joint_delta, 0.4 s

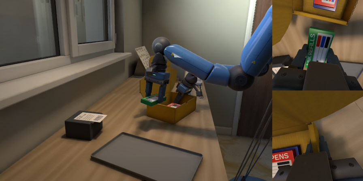R joints -32 12 82 -17 -74 42, 540 -1 25, 44 -6 -89, -14 -99 0, 14. L joints 12 17 100 0 -110 -109, 532 310 135, 10 3 -99, -99 12 -9, 55. Torso joints 663. Base. Camera 139 1096 414, 51 -82 -27, -85 -53 1

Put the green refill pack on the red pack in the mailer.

R495495491486519513496 L364473530504497633497 B500500500
